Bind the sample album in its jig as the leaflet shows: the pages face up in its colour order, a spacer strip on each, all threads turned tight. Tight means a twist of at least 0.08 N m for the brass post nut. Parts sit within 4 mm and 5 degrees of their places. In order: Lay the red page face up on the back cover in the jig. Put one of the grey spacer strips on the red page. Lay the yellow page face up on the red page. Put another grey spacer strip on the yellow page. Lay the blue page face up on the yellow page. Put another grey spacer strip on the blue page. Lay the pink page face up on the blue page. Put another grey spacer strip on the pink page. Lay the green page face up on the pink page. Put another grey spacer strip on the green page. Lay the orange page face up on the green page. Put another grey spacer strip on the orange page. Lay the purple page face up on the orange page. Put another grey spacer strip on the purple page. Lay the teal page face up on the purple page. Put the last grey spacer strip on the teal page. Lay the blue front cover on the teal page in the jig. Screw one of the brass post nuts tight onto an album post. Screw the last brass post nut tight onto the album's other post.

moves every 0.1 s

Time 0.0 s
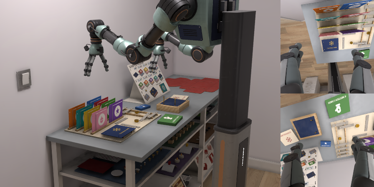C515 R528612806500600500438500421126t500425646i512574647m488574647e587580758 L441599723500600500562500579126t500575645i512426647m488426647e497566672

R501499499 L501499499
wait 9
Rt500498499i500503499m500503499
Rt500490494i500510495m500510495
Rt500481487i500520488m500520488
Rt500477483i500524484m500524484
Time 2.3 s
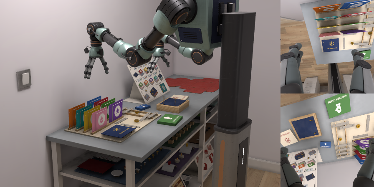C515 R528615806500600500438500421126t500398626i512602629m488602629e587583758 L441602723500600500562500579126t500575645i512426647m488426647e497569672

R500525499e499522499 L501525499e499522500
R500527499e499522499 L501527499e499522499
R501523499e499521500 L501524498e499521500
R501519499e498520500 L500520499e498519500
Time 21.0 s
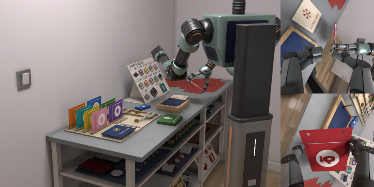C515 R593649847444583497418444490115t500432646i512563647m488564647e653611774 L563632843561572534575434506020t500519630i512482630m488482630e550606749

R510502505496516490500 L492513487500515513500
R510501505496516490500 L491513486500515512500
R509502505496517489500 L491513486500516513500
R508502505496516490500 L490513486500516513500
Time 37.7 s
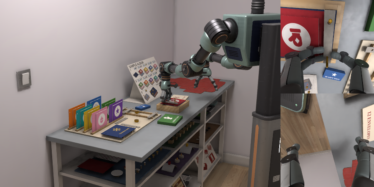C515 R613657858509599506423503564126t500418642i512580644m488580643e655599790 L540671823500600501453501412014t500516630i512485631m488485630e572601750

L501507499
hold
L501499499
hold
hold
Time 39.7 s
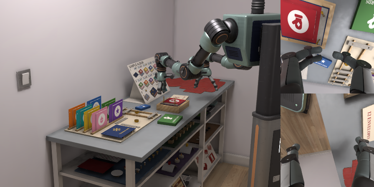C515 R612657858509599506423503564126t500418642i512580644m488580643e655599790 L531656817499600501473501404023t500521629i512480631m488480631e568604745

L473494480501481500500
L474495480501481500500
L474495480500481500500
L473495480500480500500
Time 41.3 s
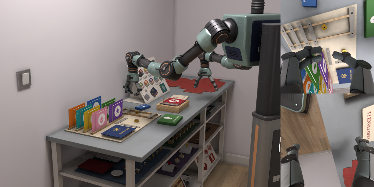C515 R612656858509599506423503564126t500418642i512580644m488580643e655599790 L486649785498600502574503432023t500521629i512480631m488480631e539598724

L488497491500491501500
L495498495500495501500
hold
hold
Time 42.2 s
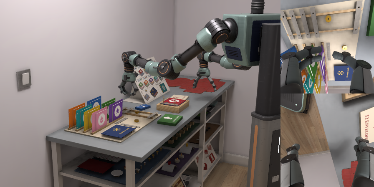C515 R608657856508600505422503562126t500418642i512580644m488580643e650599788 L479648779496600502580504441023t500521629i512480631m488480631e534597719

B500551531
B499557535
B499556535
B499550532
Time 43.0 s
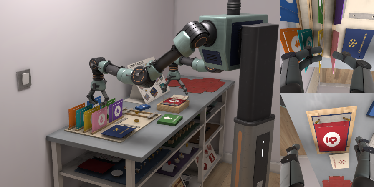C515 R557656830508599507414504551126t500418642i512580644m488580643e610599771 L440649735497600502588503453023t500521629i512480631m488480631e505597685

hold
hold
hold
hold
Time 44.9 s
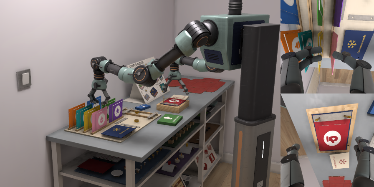C515 R558657831508599507414503551126t500418642i512580644m488580643e610599771 L441649737497600502588503453023t500521629i512480631m488480631e505597685

L493503503t500498500
L485508506t500496499i500502499m500502499
L485512507t500496500i500503500m500503500
L490516505t500499500i500501500m500501500
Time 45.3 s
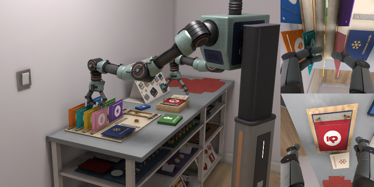C515 R558656831508599507414503551126t500418642i512580644m488580643e610599771 L437651738497600502588503453020t500518629i512481630m488481630e503592691

L495517502t500498499i500502499m500502499
L499515500t500501500i500501500m500501500
L502508499t500499499i500502499m500502499
Lt500499501i500502501m500502501
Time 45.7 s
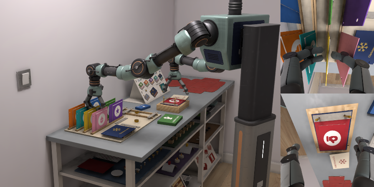C515 R558656831508599507414503551126t500418642i512580644m488580643e610599771 L434659739497600502588503453017t500517629i512483630m488483630e502590694

L502499500t500499500i500501500m500501500
Lt500498499i500502499m500502499
Lt500497499i500503499m500503499
Lt500497501i500503501m500503501
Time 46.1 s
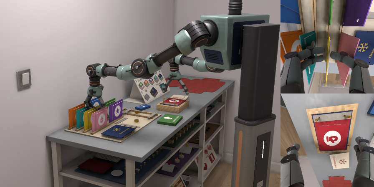C515 R558657831508599507414503551126t500418642i512580644m488580643e610599771 L434659739497600502588503453013t500515628i512485630m488485630e502590695

Lt500497501i500504501m500504501
Lt500497501i500504501m500504501
Lt500497500i500505500m500505500
Lt500497500i500505500m500505500
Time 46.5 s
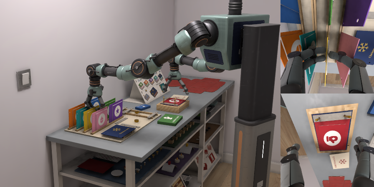C515 R558656831508599507414503551126t500418642i512580644m488580643e610599771 L434659739497600502588503453004t500511629i512490631m488490631e502590694

Lt500496500i500505500m500505500
Lt500501500i500500499m500500499
Lt500498498i500501498m500501498
Lt500496496i500503497m500503497
Lt500494496i500505497m500505497
L502498499t500495497i500504498m500504498
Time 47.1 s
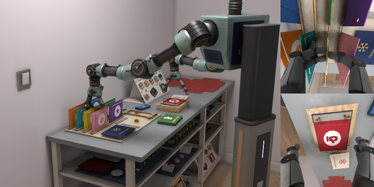C515 R558657831508599507414503551126t500418642i512580644m488580643e610599771 L434659739497600502588503453000t500510628i512492630m488492630e502590694

Li500504498m500504498
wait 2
R500500498498497502500t500497498i500504497m500504497 L502486499
R498501496496493504500 L503472499500500501500
R497501494494489507500t500497498 L504457499501500503500
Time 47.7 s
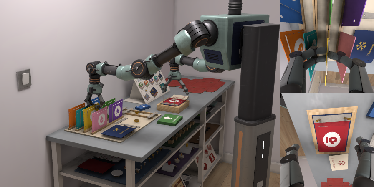C515 R557657831506600505412503548126t500417641i512581642m488581642e611599771 L434656739497600502588504453000t500510628i512492630m488492630e503591693

R496501492493486509500m500502499 L505448498502500504500
R496501491493485510500 L505443498503500505500
R495500492493485511500 L506443501503499504500
R494498492493485511500 L512450512505495501500
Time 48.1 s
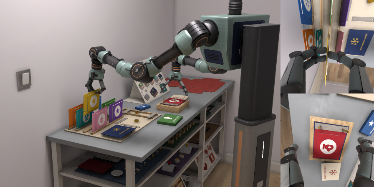C515 R554658827492599494404493527126t500415640i512584641m488584641e614602772 L436632739490599506588512453000t500510628i512492630m488492630e502593686

R495497493494485511500 L520459525507492497500
R495497493494484512500 L527465535509490494500
R495496493495485513500 L531471538509489492500
R495493492496485514500 L534477539509488491500
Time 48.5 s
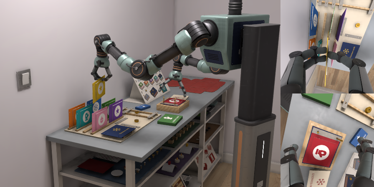C515 R551657824478596483403479507126t500415639i512584641m488584641e617603774 L445617752495599516594510467000t500510628i512492630m488492630e502591692

R495492492497485514500 L537483540509488490500
R496491493498485514500 L537495539508488489500
R496490493498485514500 L538505541509488488500
R496490494499486515500 L538514540508488487500
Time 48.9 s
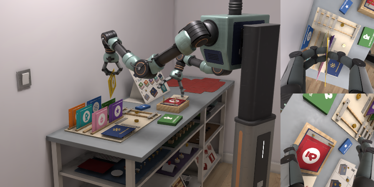C515 R548653820464589473410459487126t500415639i512584641m488584641e620605775 L461615769506596528599498485000t500510628i512492630m488492630e507592701

R496489494499487515500 L538518537507488488500
R497487494500487515500 L540519536507488487500
R498486494501487515500 L541518535506488486500
R498486493501487516500 L542517533505488485500
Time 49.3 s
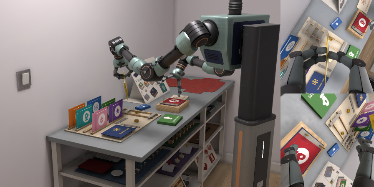C515 R546649818453582466422444472126t500415639i512584641m488584641e624606776 L475622783516591537598483499000t500510628i512492630m488492630e515597706

R498485494501488516500 L541514531505488485500
R498484495502488517500 L542513530505488484500
R499483495503488517500 L541511528504488484500
R500483495503489516500 L541509526503489484500
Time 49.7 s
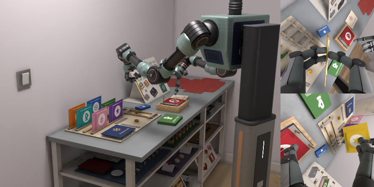C515 R544642816441569458446427457126t500415639i512584641m488584641e627607777 L494628798530583548589458516000t500510628i512492630m488492630e524601710

R501484496503491515500 L542508525502489484500
R501488496502493512500 L541506523501489484500
R501491497501495508500 L541505522501489484500
R501494498501497504500 L538503520501490484500
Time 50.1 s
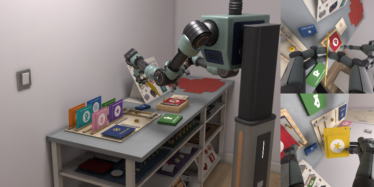C515 R544637814434559454465421449126t500415639i512584641m488584641e630608777 L511631809540574554574439528000t500510628i512492630m488492630e533604713

L535502518501491485500
L528501513500493488500
L519499508500495492500
L510499504500498495500
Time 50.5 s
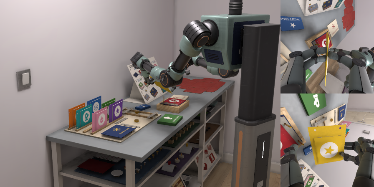C515 R544636814434559453466421449126t500415639i512584641m488584641e630608777 L523632815546566559559427535000t500510628i512492630m488492630e540606714

hold
L500499499
hold
hold
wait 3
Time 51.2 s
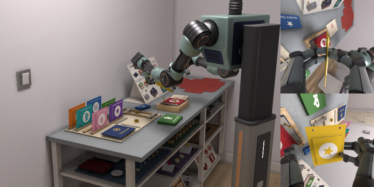C515 R544636814434559453466421449126t500415639i512584641m488584641e630608777 L524632815548565559557426535000t500510628i512492630m488492630e540606715

R500499499 L499499498
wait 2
L501499499
hold
R500500498t500505503i500497502m500496502
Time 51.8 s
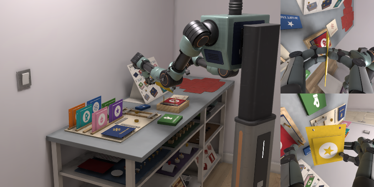C515 R544636815434559453466421449126t500415639i512584641m488584641e630608777 L523632815548565559557426535000t500510628i512492630m488492630e539606714

R497502495502501498500t500506504i500496503m500495503
R493505492504501495500i500496503
R490507490506501493500t500504502i500495503m500497502
R488507489507502493500t500504502i500494503m500496502
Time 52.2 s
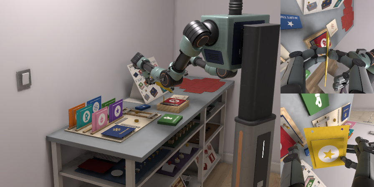C515 R541639812438566458460427445126t500422644i512579644m488579644e627608774 L524632815548565559557426535000t500510628i512492630m488492630e539606714

R490507490507502494500i500494503m500496503
R493505492505501495500i500495502
Rt500502501i500496501m500496502
Rt500503501i500494501m500493501
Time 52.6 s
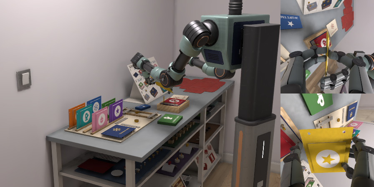C515 R538641809441572463455433441126t500424645i512573646m488575646e623609770 L523632815548565559557426535000t500510628i512492630m488492630e539606714

R501499500t500504500i500495500
Rt500504500i500495500m500495500
Rt500505500i500496500m500496500
Rt500504500i500496500m500495500
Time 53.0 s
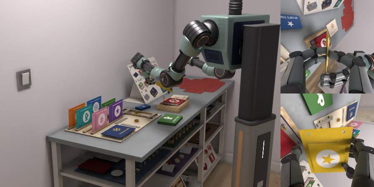C515 R538641810441572463455433441119t500430646i512566647m488567647e623609770 L523632815548565559557426535000t500510628i512492630m488492630e539606714

Rt500504500i500496500m500496500
Rt500499500i500501500m500496500
Rt500503502i500498501m500498501
Rt500509503i500494502m500495502
Rt500514503i500490502m500492502
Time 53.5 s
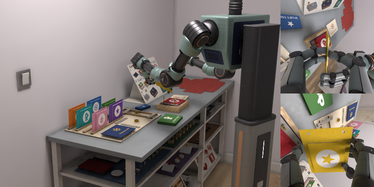C515 R538641810441572463455433441117t500431646i512565647m488565647e623609770 L523632815547565559557426535000t500510628i512492630m488492630e539606714

Rt500512503
Rt500512502m500491501
hold
Rm500491502 Lt500496498i500503499
Lt500499500i500501500m500501500
R502500500 L500498498t500501500i500499500m500499500
R506506506500502499500 Lt500502500i500498500m500498500
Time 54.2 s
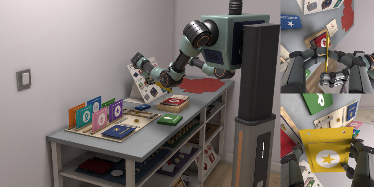C515 R538641810441572463455433441115t500433646i512564647m488565647e623609770 L523632815548565559557426535002t500511629i512492630m488492630e539606714

R510512512500505496500 L499497497t500503499i500497499m500496499
R510511512500510493500 L496492493t500505500i500495500m500495500
R508506509500514491500 L492487487t500507500i500492500m500492500
R506504506499516490500 L488488481501505502500t500506501i500493501m500493501
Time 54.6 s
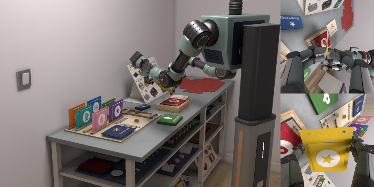C515 R541646814443576468445436447115t500433646i512564647m488565647e625610770 L522630813547565559557426535009t500514629i512488630m488488630e538607713

R506503506499517490500 L485492477502510505500i500495501
R505503508499517490500 L486500478503515506500
R505504508499516489500 L490507481504517507500
R506504508500516489500 L492511484504518507500
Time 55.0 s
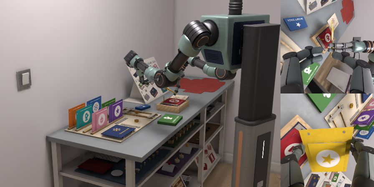C515 R544648818448583480425445463115t500433646i512564647m488565647e623610768 L516629805552567554567429523020t500519629i512482631m488482630e532606710

R506503508500516489500 L492511484504519508500
R506503508499516490500 L492510483504519508500
R506503507499516490500 L492511483504518508500
R506504508499516489500 L492511483503518508500
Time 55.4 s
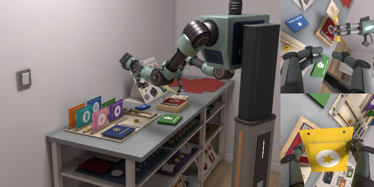C515 R546650822460591490410459486115t500433646i512564647m488565647e621609767 L512635797558570542578438497020t500520629i512482631m488482630e527603710

R506503508499516489500 L492511483503518508500
R506504508499516489500 L493510483504518508500
R506504508500516489500 L492510483504518508500
R505503508500516490500 L492510483503518508500
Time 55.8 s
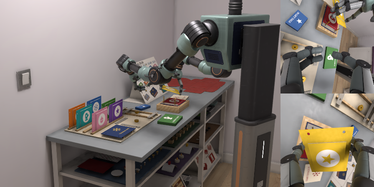C515 R549652826473596497404474508115t500433646i512564647m488565647e617606768 L509640790559575531581447473020t500520629i512482631m488482630e524601710

R506503508500517490500 L492511483503518508500
R506504508499517489500 L493511483504518508500
R506504508499516489500 L493511484504518508500
R505503508499515490500 L493511483503518508500
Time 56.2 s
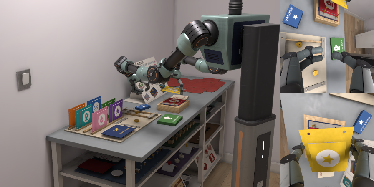C515 R551654830488599500406489531115t500433646i512564647m488565647e613601771 L505645783557580520576458450020t500520629i512482631m488482630e523600710

R505503508500514491500 L493510483503519508500
R505502506500511493500 L493510483504519508500
R504501503500508495500 L493511483504519508500
R503500501 L493511483504518508500
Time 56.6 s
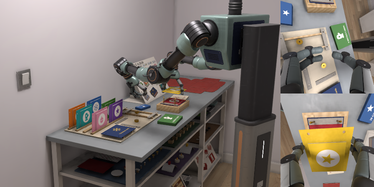C515 R553656833499600500412499547115t500433646i512564647m488565647e610596775 L501650776552585509563470429020t500520629i512482631m488482630e523601709

L493510483504518508500
R501499499500500500500 L493510482503518508500
L493510483503518508500
L494511483504518508500
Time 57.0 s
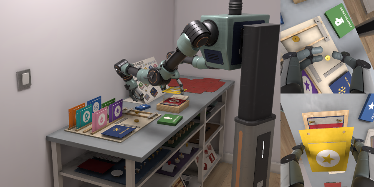C515 R553656833500600500412500548115t500433646i512564647m488565647e610595776 L498655769543590502545480413020t500520629i512482631m488482630e524603707

L494511483504518508500
L493511482504518508500
L493510483503518508500
L494511483503518508500
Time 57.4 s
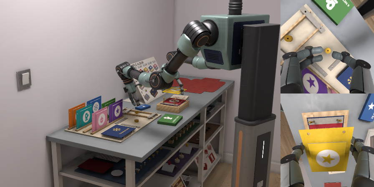C515 R553656833500600500412500548115t500433646i512564647m488565647e610595776 L494660762533595497523489403020t500520629i512482631m488482630e526607702

L494511483504518508500
L493511483504518508500
L493511482504518508500
L493511483503518507500
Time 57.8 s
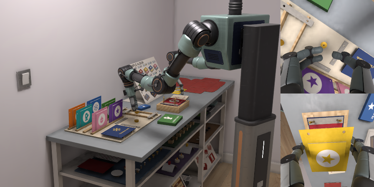C515 R553656833500600500412500548115t500433646i512564647m488565647e610595776 L491665755521598496498496400020t500520629i512482631m488482630e529612696

L493511482503518508500
L493510483504518508500
L494511482504518508500
L494511483504517507500
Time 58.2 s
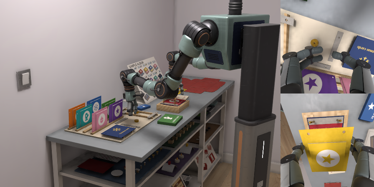C515 R553656833500600500412500548115t500433646i512564647m488565647e610595776 L487670748509600497472499404020t500520629i512482631m488482630e532616688

L494510484503516507500
L495507488502513506500
L497505491502509504500
L499501496501504502500
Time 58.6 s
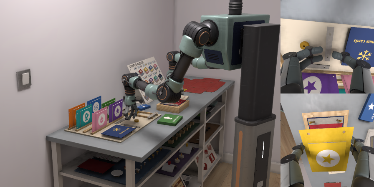C515 R553656833500600500412500548115t500433646i512564647m488565647e610595776 L484674743501600500454500411020t500520629i512482631m488482630e534618681

hold
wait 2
L501499499
hold
hold
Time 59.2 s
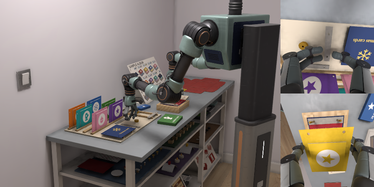C515 R553656833500600500412500548115t500433646i512564647m488565647e610595776 L484674743500600500454500411020t500520629i512482631m488482630e534618681

R499502494500500499500 L501507499
R496504488501500498500 L502515498501501500500
R495505486 L502519498
R496505488501501499500 L501517499
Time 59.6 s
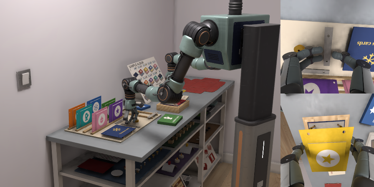C515 R551658829502600501412501548115t500433646i512564647m488565647e608596774 L484680742500600500453500412020t500520629i512482631m488482630e535619680

R499507492501501499500 L501514500
R501510496 L501510500
R502511499 L501505500
R502509500
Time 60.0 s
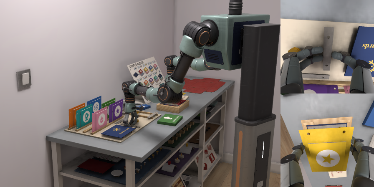C515 R551662827503600502413501548115t500433646i512564647m488565647e608596772 L484684742500600500453500412020t500519629i512482630m488482630e535619681

R501505500t500510502i500490501m500490502 Li500499500
hold
hold
hold
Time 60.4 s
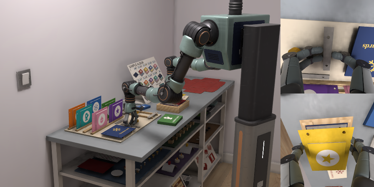C515 R550663827502600502413501549115t500432646i512563647m488564647e608596773 L484684742500600501453500412020t500520629i512482630m488482630e535619681

Ri500492502 Lt500500501
Li500499501
R502499500
hold
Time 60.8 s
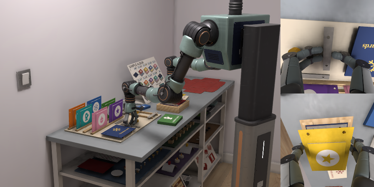C515 R551663827502600502413501548115t500432646i512563647m488564647e608596773 L484684742500600500453500412020t500519629i512482630m488482630e535619681

R502499500
hold
hold
hold
